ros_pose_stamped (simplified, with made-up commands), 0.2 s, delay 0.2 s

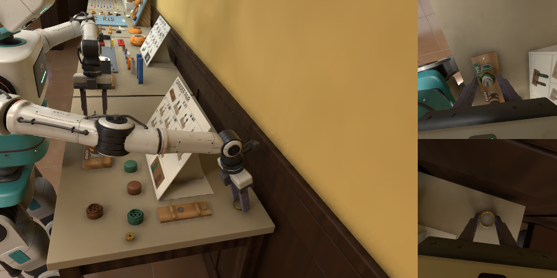R 722 -339 16, 33 6 -94, 16 -99 0, 46. L 284 126 108, -1 -14 -99, 100 -9 0, 58. Base. Camera 320 -1003 693, 31 80 -51, 95 -30 11
right_pose: {position: {x: 0.7215, y: -0.3386, z: 0.0164}, orientation: {x: -0.982, y: -0.078, z: -0.171, w: 0.016}}
right_gripper: {position: 0.0465}
left_pose: {position: {x: 0.2838, y: 0.1262, z: 0.1075}, orientation: {x: 0.738, y: 0.671, z: -0.052, w: 0.048}}
left_gripper: {position: 0.0581}
base: {forward: 0.0000, left: 0.0000, turn_left: 0.000}

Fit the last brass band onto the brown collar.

right_pose: {position: {x: 0.7183, y: -0.3401, z: 0.0244}, orientation: {x: -0.982, y: -0.083, z: -0.171, w: 0.016}}
right_gripper: {position: 0.0427}
left_pose: {position: {x: 0.2838, y: 0.1262, z: 0.1136}, orientation: {x: 0.738, y: 0.671, z: -0.051, w: 0.048}}
base: {forward: -0.0001, left: 0.0000, turn_left: 0.000}
